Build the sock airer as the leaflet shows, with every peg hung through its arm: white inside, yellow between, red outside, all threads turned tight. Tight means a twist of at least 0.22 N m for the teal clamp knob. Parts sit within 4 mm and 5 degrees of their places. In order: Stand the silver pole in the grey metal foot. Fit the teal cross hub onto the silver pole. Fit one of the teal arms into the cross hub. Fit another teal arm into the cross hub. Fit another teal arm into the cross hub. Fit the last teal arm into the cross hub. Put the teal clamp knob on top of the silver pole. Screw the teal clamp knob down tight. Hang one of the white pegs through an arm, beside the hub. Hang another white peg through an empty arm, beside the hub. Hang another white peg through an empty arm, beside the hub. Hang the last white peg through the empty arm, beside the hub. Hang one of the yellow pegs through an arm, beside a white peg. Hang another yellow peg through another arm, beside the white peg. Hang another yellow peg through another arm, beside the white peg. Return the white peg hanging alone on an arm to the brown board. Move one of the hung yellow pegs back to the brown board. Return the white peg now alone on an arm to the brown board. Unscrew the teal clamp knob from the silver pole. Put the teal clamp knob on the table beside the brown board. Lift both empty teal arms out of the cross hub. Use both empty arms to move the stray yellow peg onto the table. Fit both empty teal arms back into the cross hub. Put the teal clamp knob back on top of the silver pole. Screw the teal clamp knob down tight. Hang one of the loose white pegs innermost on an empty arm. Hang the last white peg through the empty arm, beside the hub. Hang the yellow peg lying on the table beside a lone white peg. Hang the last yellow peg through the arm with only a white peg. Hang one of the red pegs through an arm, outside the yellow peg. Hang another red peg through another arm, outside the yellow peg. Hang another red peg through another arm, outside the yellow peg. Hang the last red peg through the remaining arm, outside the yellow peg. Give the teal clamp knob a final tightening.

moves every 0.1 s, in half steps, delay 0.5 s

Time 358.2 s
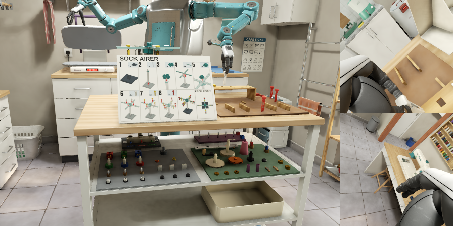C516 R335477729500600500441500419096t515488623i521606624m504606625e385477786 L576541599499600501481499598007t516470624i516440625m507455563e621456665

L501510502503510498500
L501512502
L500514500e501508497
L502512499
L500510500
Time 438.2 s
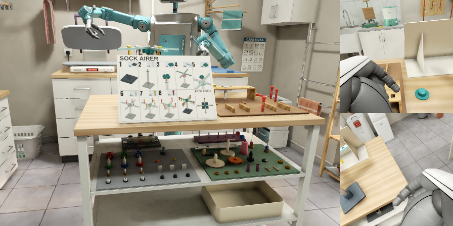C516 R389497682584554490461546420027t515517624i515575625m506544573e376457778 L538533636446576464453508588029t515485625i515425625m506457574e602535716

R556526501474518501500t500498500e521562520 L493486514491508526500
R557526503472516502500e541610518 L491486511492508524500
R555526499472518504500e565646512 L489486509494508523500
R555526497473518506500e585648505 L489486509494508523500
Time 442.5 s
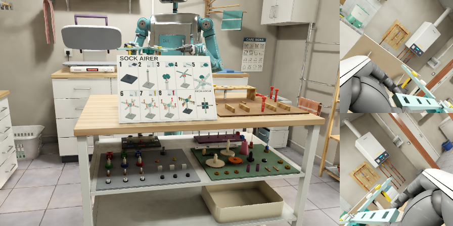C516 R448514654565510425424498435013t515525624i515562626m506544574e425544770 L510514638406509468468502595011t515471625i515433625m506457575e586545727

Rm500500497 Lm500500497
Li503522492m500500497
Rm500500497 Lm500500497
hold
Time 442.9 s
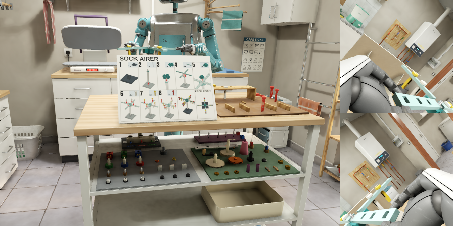C516 R448514654565510425424498435010t516527624i516561625m506544571e425544770 L510514638406509468468502595008t515469624i516435625m506456572e586545727

Lm500500497
R500498500m500500497 L500496500
R500492500504500502500 L500492500502500496500m500500497
R500488500507500503500 L500488500503500493500
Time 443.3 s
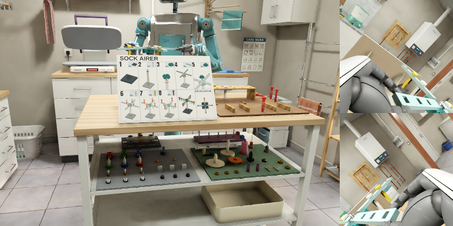C516 R448514654565510425424498435011t516527624i516561625m507544568e425545770 L510514638406509468468502595008t515468624i515435625m506456569e586545728

R502486499507500503500 L497486499503500493500
R502486499504500502500 L497486499502500496500m500499499
R500486500 L500488500
R500490500501498502500 L500490500502502499500
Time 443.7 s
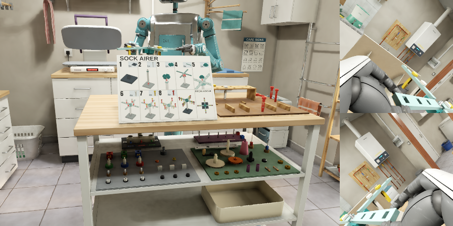C516 R448514654565510425424498435011t516527624i516561625m507544565e425545770 L510514638406509468468502595008t515468624i515435625m506456566e586545727

R500492500 L500492500
L500496500
hold
hold
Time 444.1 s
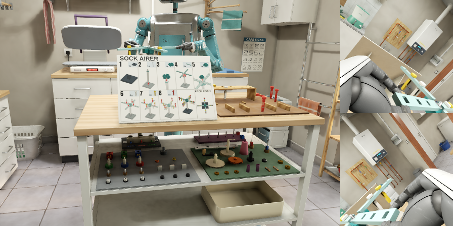C516 R448511654564514425424499435011t516527624i516561625m507544563e424544767 L509511637406513468467501595008t515468624i515435625m506456564e585545724

R500510500496500498500
R500520500493500497500e505502518
R499522503493500497500
R499518503495500496500t502517495i503484495
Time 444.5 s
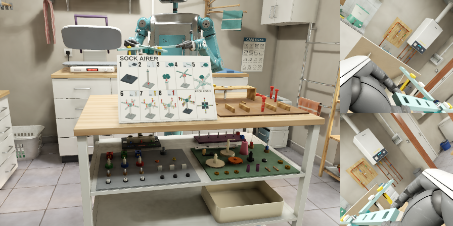C516 R448510654565515425425499434011t516527624i516561625m507544563e423543766 L509510637406514468468500595008t515468624i515435625m506455563e586544723

Rt501506499i501495499
Rt500499500i500501500
Rt500498500
Rt500498500i500501500
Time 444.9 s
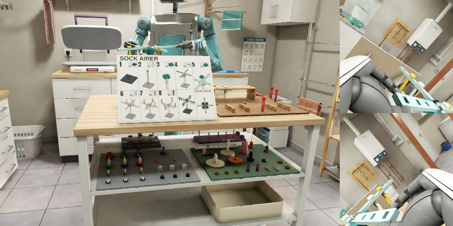C516 R448512654565512425424498434011t516527624i516561625m507544563e424544768 L510510637406514468468501595008t515468624i515435625m506455563e586544723

Rt500498500i500502500
Rt500495500i500507500m500500502
Ri499509500m500498504
Rt499498500m500499507
Rm500499507
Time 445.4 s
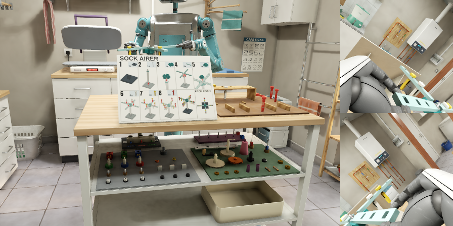C516 R448514655565510425424498435014t516525624i516563625m507544563e425544770 L509510637406514468468501595008t515468624i515435625m506455563e586544723

Ri500501500m500501506
Rt500501500m499501504
hold
hold
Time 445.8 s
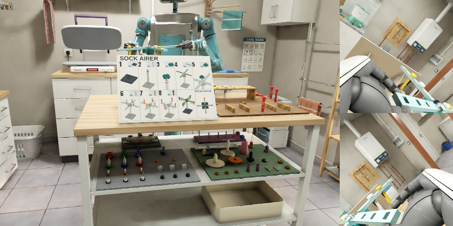C516 R448514655565510425424498435021t516520624i515570625m507543566e425544770 L509510637406514468468501595008t515468624i515435625m506455563e586544723

Rm500500501
Lt502474490i505526490
L500500500499500503500t502473489i505527489
L500500500499500506500t502472489i504528489
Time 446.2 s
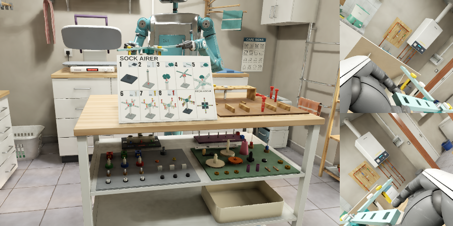C516 R448514655565510425424498435022t515521624i515572625m506544573e425544770 L509510637406514468468501595008t515468624i515435625m506455563e586544723

L501500502496500508500i500528488
L501502502496500508500t503472489
L500502500497500509500
L500502500498500508500
L500500500497500507500
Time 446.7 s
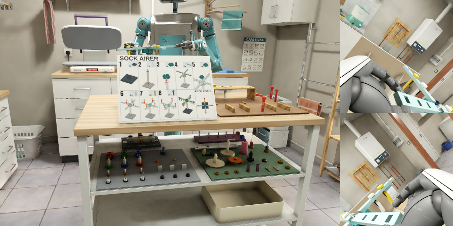C516 R448514655565510425424498435022t515521624i515572625m506543574e425544770 L509510637406513468468500595008t515468624i519435625m506455563e585544723

hold
hold
L500506500
L500510500499500496500t504472488
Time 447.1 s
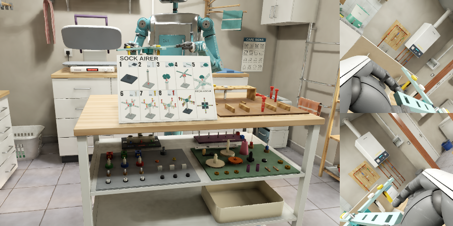C516 R448514655565510425424498435022t515521624i515572625m506543574e425544770 L509510638406506468468500595008t515468624i519435625m506455563e585545726

L501514502
L501512502499502496500e515496497
R500502500 L500514500499502496500e514496496
L502510499501500494500t503479492i500523491e508498497
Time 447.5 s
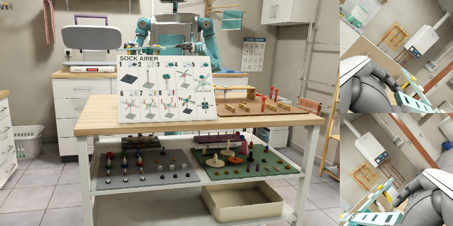C516 R448514655565510425424498435022t515521624i515572625m506543574e425544770 L509510637405504468468500595008t515468624i519435625m506455563e584545727

L500506500t501493498i499508498e504498499
Lt500501500i501500500
Lt500501500i501498500
Lt500501500i501498500
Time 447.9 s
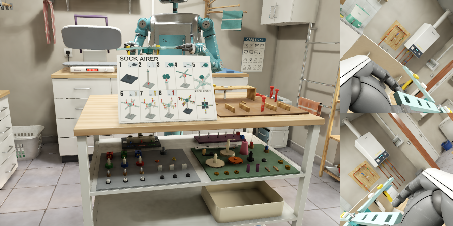C516 R448514655565510425424498435022t515521624i515572625m506543574e425544770 L510513638405507468468501595008t516468624i519435625m506455563e585545727

Lt500501500i501498500
Lt500507500i501495500m500500502
Lt499509500i498493500m500501505
Lt500507500i497495500m500502507
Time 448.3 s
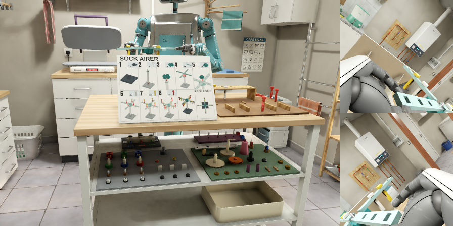C516 R448514655565510425424498435022t515521624i515572625m506543574e425544770 L510514638406509468468501595010t516470624i519434626m506455563e586545727

Lt500503500i497498500m500501507
Li498502500m500500506
hold
Li499501500
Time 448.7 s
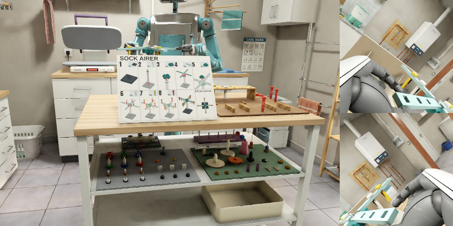C516 R448514655565510425424498435022t515521624i515572625m506543574e425544770 L510514638406509468468502595016t516474624i520430626m506455564e586545727

Lm500500501
hold
hold
R493500514502500496500 L516502509504500502500
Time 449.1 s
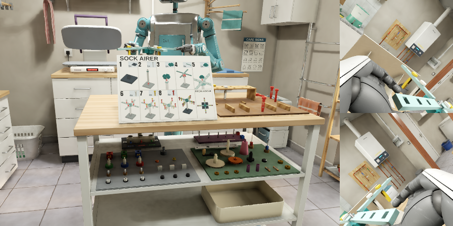C516 R448514655565510425424498435022t515521624i515572625m506543574e425544770 L510514638406509468468502595022t515479624i516427626m506457573e586545727

R485500527507502488500 L527502515512498507500
R486502526515504476500 L527502515526496514500
R494502516522506464500 L516502509537496519500
R499502506526506456500 L506502501542494523500
R500502500528506455500 L500502500546494525500
R500502500528506455500e520506469 L498502501548494525500
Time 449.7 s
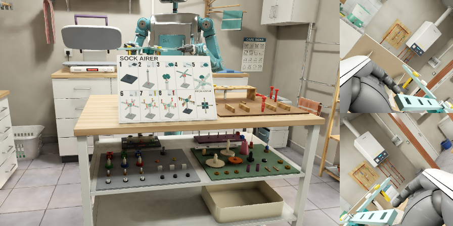C516 R447514656565509425424501435022t515521624i515572625m506543574e424544771 L512514639406509468468499595021t515479624i516428626m506457574e587544728

R503502501528506455500 L498502501547494524500
R503500501528506455500e513502465 L498500501546494525500e477500472
R503500501528506455500e493496468 L500500500546494525500e498494465
R503502501528508455500e492494467 L500502500547494524500
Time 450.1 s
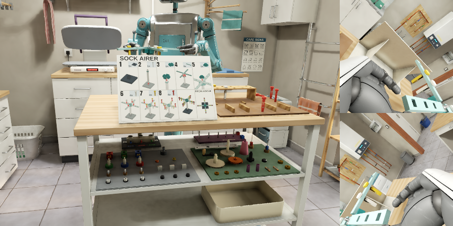C516 R445514659564504423426531440022t515521624i515572625m506543574e428545773 L515514640406504466467470589021t515479624i516427626m506457574e586545730

R503502501528508455500e488492467 L500502500547496524500e493492464
R500502500528506455500e486490468 L498502501546496525500e498490465
R500500500528506455500 L500500500544494523500e497490466
R503500501528506455500e499492467 L500500500546494522500
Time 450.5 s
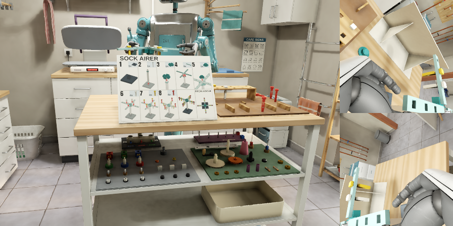C516 R445514659561499421440565453022t515521624i515572625m506543574e432546766 L514514640407498463472436572021t515479624i516427626m506457574e578547727

R503500501528506455500e485490474 L500500500546494522500e490492471
R501502502524504460500 L498500501541496521500e504490473
R500500500519504468500 L498502501533496517500
R502500499514504478500 L500502500523498513500
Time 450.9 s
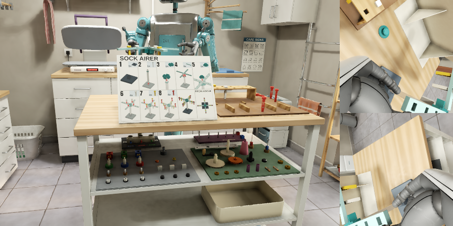C516 R445514659555496417464589471022t515521624i515572625m506543574e430545759 L514515640409495458484412544021t515479624i516427626m506457574e577545720

R502500499510502486500 L500500500516498509500
R500500500504500492500
hold
hold
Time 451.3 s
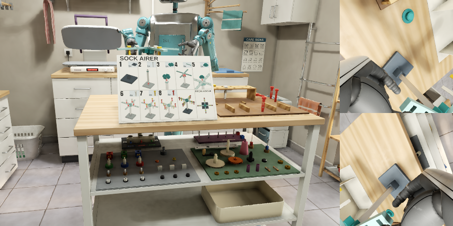C516 R446515660550495414493599490022t515521624i515572625m506543574e429543754 L514515640412495453498401515021t515479624i516427626m506457574e576543714

R506500491t500502500i500497500 L492498496t500497500i500503500
R511500483t500505500i500495500 L483498489t500495500i500505500
R514498478i500495500 L477496487i500505500
R513498477502500499500t500504500i500495500 L477496487501500502500t500496500i500505500
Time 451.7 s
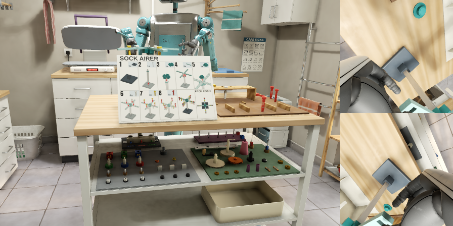C516 R446515659549495413502600496022t515521624i515572625m506543574e430543751 L514515640413495451503400505021t515479624i516427626m506457574e574543712

R513498479t500499500i500499500 L482498491i500504499
R510498486t500505499i500493498m500500499 L488498493t500491498i501510498m500500498
R504500492t500501500i500499500m500500501 L494498494t500499500i500502500m500500501
Rt500504499i500495499m500501500 Lt500494498i500507498m500500499
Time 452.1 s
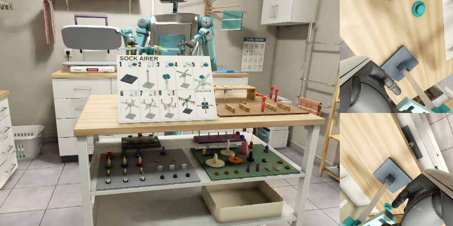C516 R447514657549495413502600496017t515524624i515569626m506543574e431543750 L512515639413495451503400505017t516475624i516431626m506457574e573543711

Rt501510498i502490498m500500498 Lt500503501i499496501m500500501
Rt500500501i500499500m500500501 Lt499500501i499500501
Rt500501501i500499501m500500501 Lt500499501i500500501
Rt499500502i499501502 Lt499496500i500504500
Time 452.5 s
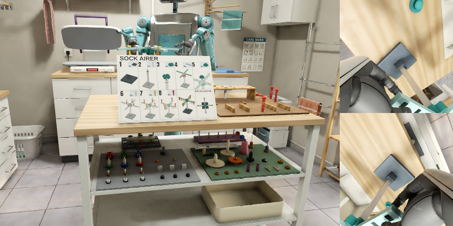C516 R450514653549496413502600496011t515527624i515564625m506543574e432542746 L509514637413495451503400505007t516470624i516438624m506457573e570542709

Rt500503501 Lt500495500i501505500
Rt500505500i500495500 Lt500495500i501504500
Rt500507500i501494500 Lt500496500i500504500
Rt500506500i501494500 Lt500496500i500505500
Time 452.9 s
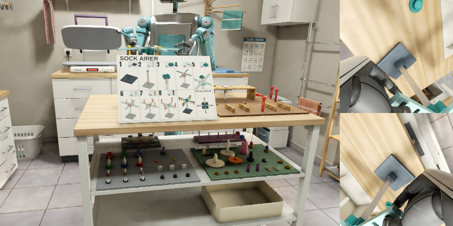C516 R450514653549496413502600496004t516532624i516559624m506543574e432542746 L508514637413495451503400505008t515470624i515437625m507457574e570542708

Rt500506500i501494500 Lt500496500i500503500
Rt500505498i500495498 Lt501496498i501504498
Rt501513495i502487495m500500497 Lt501488496i502512495m500500498
Rt502520491i504480491 Lt502481492i504519491m500500497
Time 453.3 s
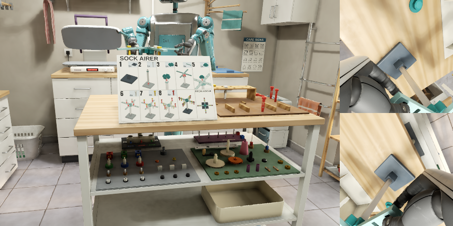C516 R450514653549496413502600496001t515534625i516558626m506544574e432542746 L508514637413495451503400505000t515464624i516442625m507457574e570542708

Rt502521491i504480491m500500497 Lm500500497
Rt502521492i504479491m500500497 Lt501482493i502518492m500500497
Rm500500497 Lm500500497
Ri504480491m500500497 Lt499481492m500500497
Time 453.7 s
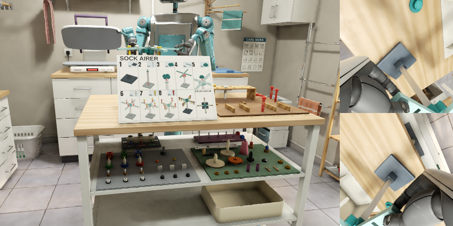C516 R450514653549496413502600496000t515537625i516555626m506544574e432542746 L508514637413495451503400505000t515463624i516444625m507457574e570542708

Rm500500497 Lt503481492i502516493m500500497
hold
Rm500500497 Lm500500497
R500498500 L501498502502500499500
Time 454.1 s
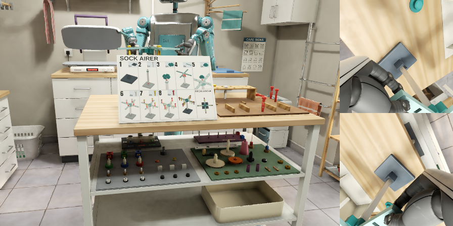C516 R450514653549496413502600497000t515539624i516553625m506544570e432542746 L508514637413495451503400504000t516461624i519447624m507457570e570542708

R500494500504500502500m500500497 L501494502502500496500m500500497
R500488500505500504500 L500490500501500494500
R500488500505500504500 L499488498501500494500
R500488500m500501498 L498486501502500496500t504481492m500499499e506490479
R500486500503500501500 L498486501e514490481
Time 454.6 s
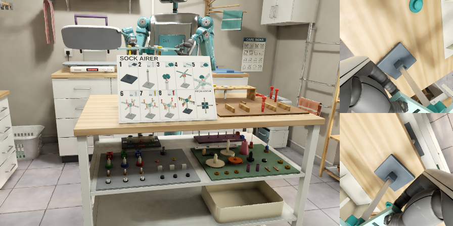C516 R450514653549496413502600497000t515539624i516553625m506544566e432542746 L508514637413495451503400504000t515461624i517447624m507456566e570542708

R500486500 L500486500e513490484
R500486500 L500488500
L500490500
R500494500
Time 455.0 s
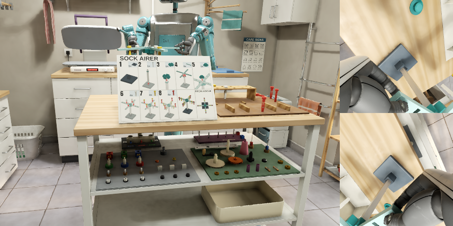C516 R450512653549500413500600500000t515539624i516553625m506544564e431540743 L508512637413499451499400503000t515461624i517447624m507456564e570540705

hold
hold
hold
R501500502497500499500t503526488i504478489
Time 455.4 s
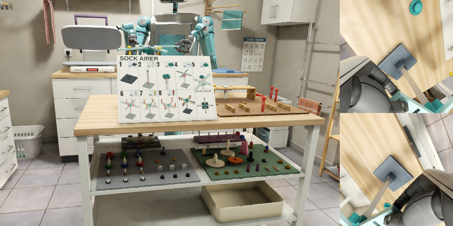C516 R450510653549501413500600501000t515538625i516552625m506545562e431539740 L508509637413500451499400502000t515461624i517447624m507455563e572538702

R501500502494500499500t504529486i505474487
R498502501493500497500t504530485i505474486
R498502501495500496500
R500502500495500496500t503530486
R500500500493500497500
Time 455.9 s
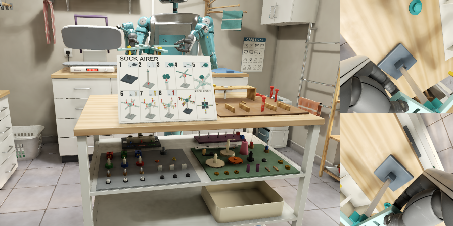C516 R450509653549501413500600501000t515538625i517552625m506545562e431538739 L508509637413500451499400502000t515461624i517447624m507455563e571538701

R500500500493500497500e498504511
hold
hold
R501496502498500497500 L501492502499500503500t505478490i504519491
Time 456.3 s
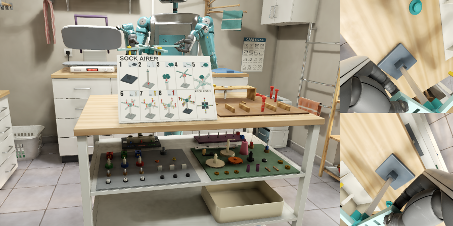C516 R450509653549497413501600498000t516539624i517551625m506545562e431540741 L508509637413500451499400502000t515461624i517447624m507455563e571538701

R501490502496500498500 L501486502498500504500t505474487i504522489
R500486500495500496500 L500486500496502508500t506473487i505523489
R499486498493500497500 L500490500496502508500i505523488
hold
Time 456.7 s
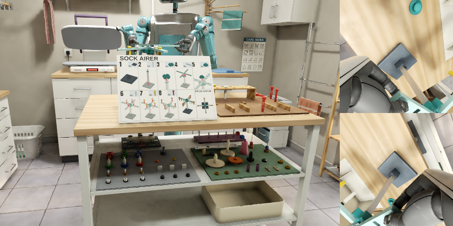C516 R450509653549493413503600494000t516539624i517551625m506545562e431541743 L508509637413500451499400502000t515461624i517447624m507455563e571538701

hold
L500498500
hold
hold
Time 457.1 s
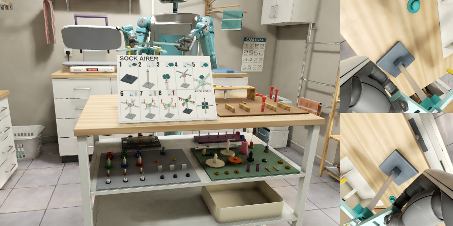C516 R450508653549491413505600492000t516539624i517551625m506545562e432541743 L508507637413496451502400504000t515460623i517447624m507455563e571538701

B496502500
B485506500
B471510500
L506496508498498501500 B463512500
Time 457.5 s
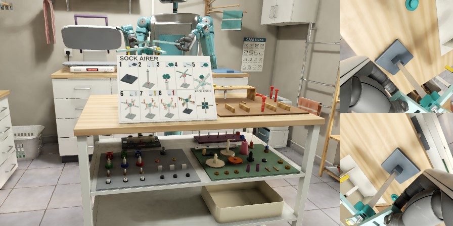C516 R450507653549489414506599490000t516539624i517551625m506545562e432541743 L508506637413494451504400505000t516460623i517447624m507455563e571539702

Rt505530486 L504498507 B465511500
B478508500
B493504500
B499504499
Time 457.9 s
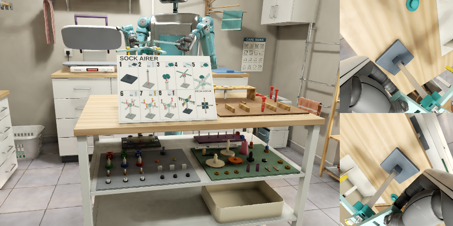C516 R451507654549489414506599490000t516539624i517551625m506545562e434541745 L509506638413495451503400504000t516460623i517447624m507455563e573538704

B497508498
B493514497
L506496506 B490519497
B487524496
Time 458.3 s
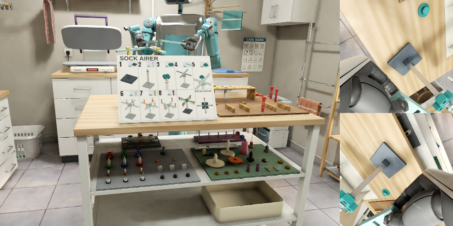C516 R460506669549488414505599490000t516539624i517551625m506545562e442541758 L519506652413494451504400506000t516460623i517447624m507455563e581539717

B484529495
B481534493
B479538493
B478541493
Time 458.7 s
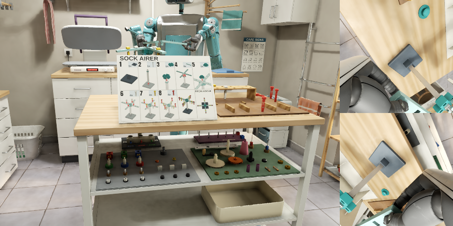C516 R462507668548489413506599490000t516539624i517551625m506545562e446541759 L521506652413494451504400505000t516460623i517447624m507455563e584539717

B476545492
B474549491
B472552490
B471555490
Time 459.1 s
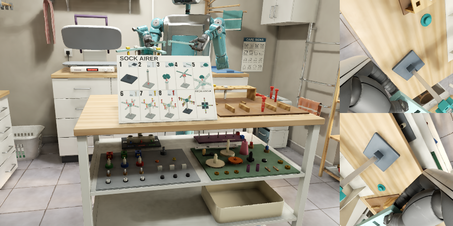C516 R474507672547489413506599490000t516539624i517551625m506545562e459541763 L533506655412494453504400505000t516460623i517447624m507455563e597539719

Ri504476487 B469557489
B468560489
B467561489
B467563489
